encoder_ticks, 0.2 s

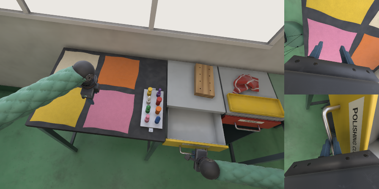R joints 73 56 -109 134 -152 73 3, 566 -205 746, 47 0 -88, 88 -1 47, 12. L joints 93 62 -95 106 91 -88 -47, 750 391 981, -1 0 -100, 100 -1 -1, 56. Torso joints 652. Base. Camera 362 160 1709, 51 -2 -86, 8 -99 7
2873,2689,804,3575,323,2881,2086,12,3108,2759,972,3253,3080,1048,1512,56,652,0,0,2048

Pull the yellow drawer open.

2870,2694,802,3582,319,2884,2087,8,3108,2759,972,3253,3080,1048,1512,56,652,0,0,2048
